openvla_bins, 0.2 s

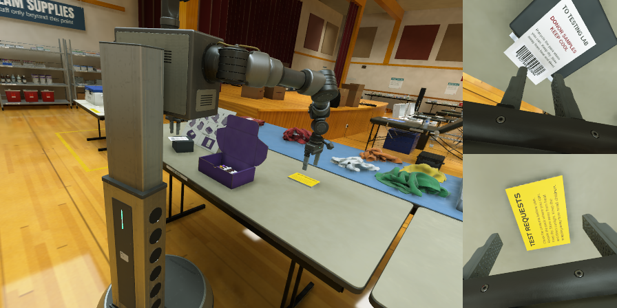R 411 59 1231, -10 94 34, -70 17 -69, 110. L -349 -136 1457, -11 94 33, 90 24 -38, 34. Base. Camera 1319, 11 -94 -33

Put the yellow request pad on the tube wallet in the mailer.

128 128 128 128 128 128 255 128 128 128 128 128 128 80 128 128 128
